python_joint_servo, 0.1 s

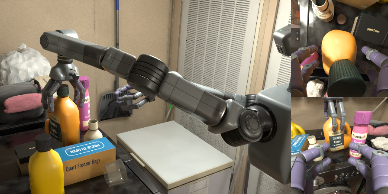R joints 65 4 -68 93 61 -35 94, 615 400 1477, 21 94 -26, 98 -21 0, 48, tips 22 -34 176, 22 34 176, -22 34 176, -22 -34 176. L joints -37 130 17 46 -56 93 78, 634 650 1496, -2 10 -99, -21 97 10, 113, tips 22 66 176, 22 -66 176, -22 -66 176, -22 67 176. Torso joints 939. Camera -562 994 2014, 79 -49 -37, -51 -86 3
right.servo_j([1.143, 0.072, -1.191, 1.630, 1.063, -0.605, 1.643])
right.gripper.move(0.048)
right.move_thumb(0.022, -0.034, 0.176)
right.move_index(0.022, 0.034, 0.176)
right.move_middle(-0.022, 0.034, 0.176)
right.move_ring(-0.022, -0.034, 0.176)
left.servo_j([-0.654, 2.272, 0.304, 0.800, -0.971, 1.623, 1.367])
left.gripper.move(0.113)
left.move_thumb(0.022, 0.066, 0.176)
left.move_index(0.022, -0.066, 0.176)
left.move_middle(-0.022, -0.066, 0.176)
left.move_ring(-0.022, 0.067, 0.176)
torso.move(0.939)

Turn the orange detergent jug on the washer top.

right.servo_j([1.143, 0.072, -1.191, 1.631, 1.063, -0.605, 1.643])
right.gripper.move(0.049)
left.servo_j([-0.645, 2.267, 0.302, 0.815, -0.977, 1.614, 1.367])
left.move_middle(-0.022, -0.067, 0.176)
